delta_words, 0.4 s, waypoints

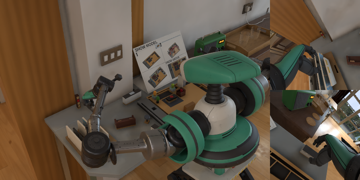R 503 979 1498, 0 100 0, 71 0 70, 48, tips 15 15 124, 24 78 125, 6 78 125, -10 41 66, -21 39 60. L -202 867 1034, 0 100 0, 76 0 -65, 42, tips 15 -18 124, 24 -75 125, 6 -75 125, -10 -40 66, -21 -39 60. Base. Camera 1070, -1 59 80, 100 1 0

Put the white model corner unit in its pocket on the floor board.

R right 8 down 2 away 1 cw 3t500500500i500500500m500500500r500500499l500500500 L right 0t500500500m500500500r500500500l500500500 B500500500
